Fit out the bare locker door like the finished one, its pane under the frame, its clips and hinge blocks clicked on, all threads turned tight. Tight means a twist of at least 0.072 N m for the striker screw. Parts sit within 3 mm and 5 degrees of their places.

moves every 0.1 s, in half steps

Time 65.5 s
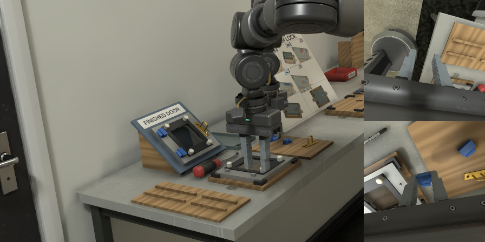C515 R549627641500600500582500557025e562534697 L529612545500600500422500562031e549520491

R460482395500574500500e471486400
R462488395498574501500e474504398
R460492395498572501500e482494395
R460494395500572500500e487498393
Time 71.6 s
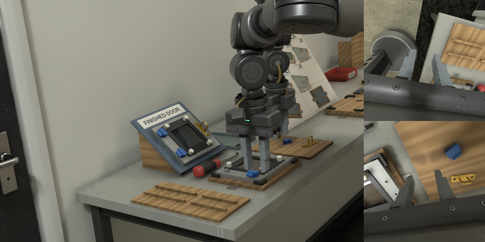C515 R558628650500600500568501573038e564524697 L529612545500600500422500562031e549520491

R541510587502430499500
R530512566502438499500
R520512542502450499500
R510506519500470500500
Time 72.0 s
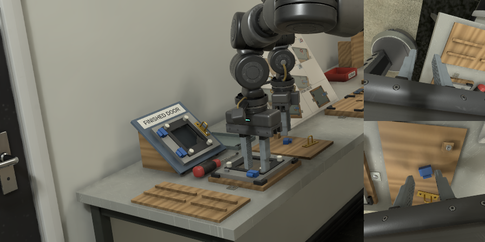C515 R564631662500600500532500595038e570526711 L529612545500600500422500562031e549520491

hold
R500500500
hold
R500502500
R498512501e495502489
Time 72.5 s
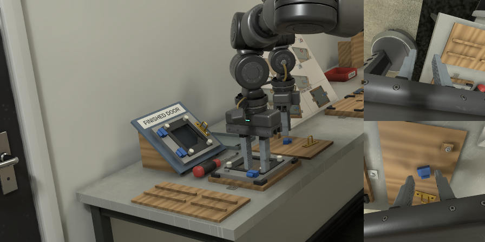C515 R564631662500600500531500595038e571526712 L529612545500600500422500562031e549520491

R498522501e492512492
R498524501
R500522500
R500518500
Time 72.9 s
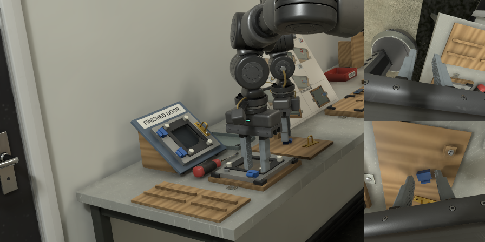C515 R563636662500600500531500595038e570529711 L529612545500600500422500562031e549520491

R500512500e498522501
R502508499e500524504
Re501520508
R500500500
